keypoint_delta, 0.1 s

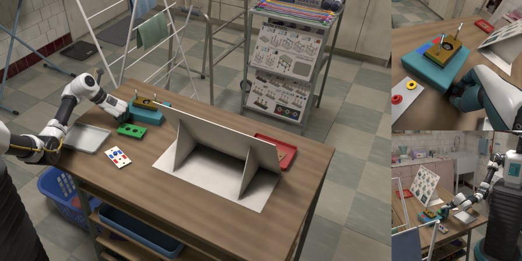R -303 972 1212, 4 98 22, 97 1 -23, 0, tips 15 35 125, 16 57 126, 7 43 67, -9 41 60, -21 41 54. Base. Camera 993, 0 65 76, 100 1 0

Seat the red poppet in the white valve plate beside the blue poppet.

R485499501t500506499i501494498m500500500r500500500l500500500
